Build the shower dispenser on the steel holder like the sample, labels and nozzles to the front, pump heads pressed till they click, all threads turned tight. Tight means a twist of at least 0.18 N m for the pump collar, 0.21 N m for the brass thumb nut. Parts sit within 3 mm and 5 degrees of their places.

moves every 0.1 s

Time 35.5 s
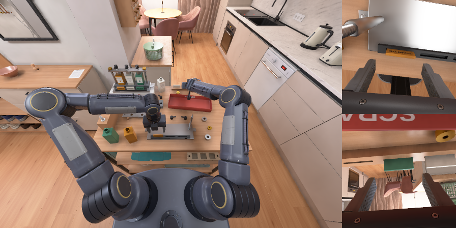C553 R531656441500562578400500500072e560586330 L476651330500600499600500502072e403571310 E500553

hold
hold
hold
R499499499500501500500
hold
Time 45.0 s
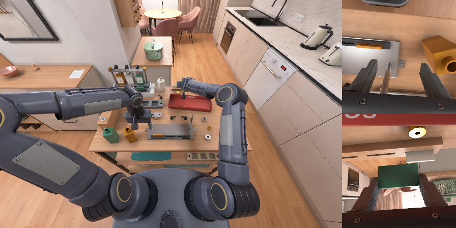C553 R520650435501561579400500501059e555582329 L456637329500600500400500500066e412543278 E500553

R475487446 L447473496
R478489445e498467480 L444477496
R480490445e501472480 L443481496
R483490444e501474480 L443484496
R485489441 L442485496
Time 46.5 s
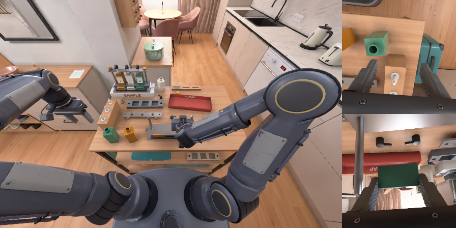C553 R511641344500561579400500500059e559542292 L391619327500600500400500500066e415538256 E500553

R510537466 L501500499
R508538475
R506532482499500500500
R505523488
R503512493
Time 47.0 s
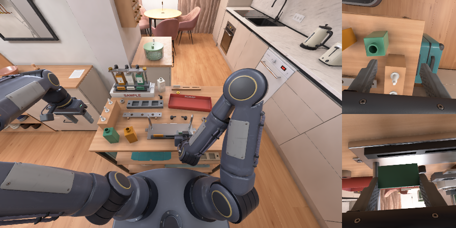C553 R515658333500562579400500500059e547553309 L391619327500600500400500500066e415538255 E500553

hold
hold
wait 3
L502499499
hold
hold
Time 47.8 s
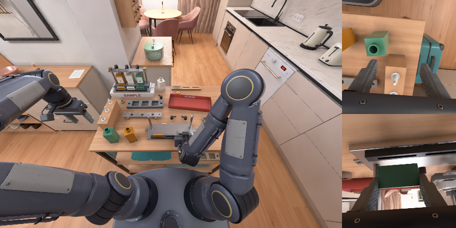C553 R515658333500562579400500500059e546554310 L391619327500600500400500500066e415537255 E500553

hold
R501504500
R501509501
R501510501
R501508500
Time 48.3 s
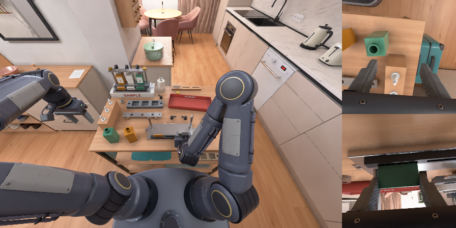C553 R515662333500562579400500500059e544558313 L391619327500600500400500500066e415537255 E500553

R501504499
hold
hold
R500503498
R500506499500500500510
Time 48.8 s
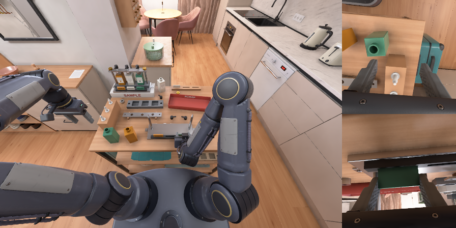C553 R515663333500562579400500500059e543559315 L391619327500600500400500500066e415537255 E500553

R501504499500500500507
hold
hold
hold
hold
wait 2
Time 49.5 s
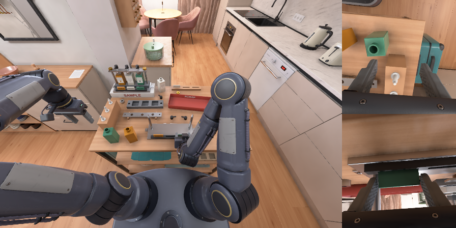C553 R515664333500562579400500500066e542561316 L391619327500600500400500500066e415537255 E500553

R501487499 L513500499500509500506
R502474501500501502500 L527501499500519500500
R510463505498509511500e550464458 L540501499501529500500
R518457510495517520500e567462439 L549502500501535500500
R523454512494521525500 L554502501500538500500
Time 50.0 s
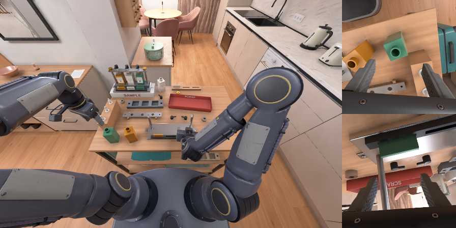C553 R519649336501564576402485514066e561546298 L407620327500600501408500539072e418537253 E500553

R523453512493524527500 L554503501500539500500
R524456512493527528500 L556504501500541500500
R525463512493530530500 L559503502500543500500
R528472511492533531500 L562503502500545500500
R529479510491535532500 L563504502500546500500
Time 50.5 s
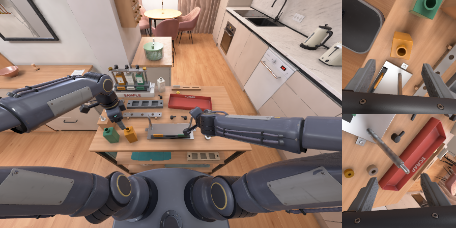C553 R532628343501575567444445562066e575537259 L439622328499600500465500594072e415538258 E500553

R528487508491535530500 L561506502500545499500
R528492506492536528500 L561509501500545499500e492511545
R529495504491538527500 L562513501500545499500e495516555
R529496503491539526500 L560517502500543499500
R529497502491540524500 L558521502500542500500
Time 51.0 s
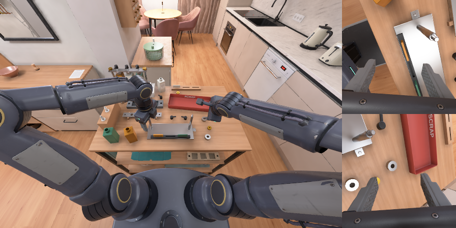C553 R548623347500584554529449581066e575537251 L472628329500600500547500588072e413545285 E500553

R528498500491540523500 L557524501501541500500
R528498498491541522500 L557527501501541499500
R528497496492541520500 L555528501500540499500
R528497494492542519500 L551529501500537499500
R529497493491543518500 L546529501501534499500
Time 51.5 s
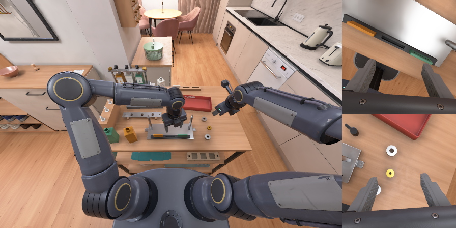C553 R563622346500592539592485536066e575537251 L502643330500600500595500531072e430559314 E500553

R528497492491543516500 L535524501501526500500
R527497490492543514500 L524519501500518500500
R527496488492543513500 L513511500500511499500
R528496487492545512500 L504504500
R526496486492545510500 L500500499
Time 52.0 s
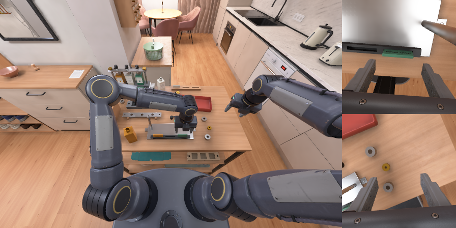C553 R579621340500597524589511455066e575537253 L515652330500600500600500499072e441567322 E500553

R527496483491546509500
R528496482491546508500
R528497481491546506500
R526497480492544504500
R523497481493540502500
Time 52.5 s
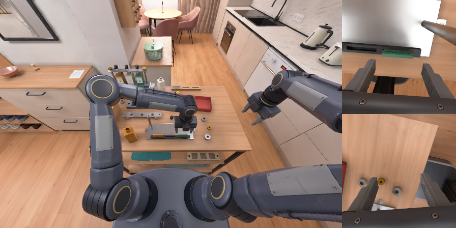C553 R594619331500600508521507403066e575537254 L515652330500600500600500500072e441567322 E500553

R518497484494532501500
R514497488495524501500
R508498492497514500500
R503499496499506499500
R499499498
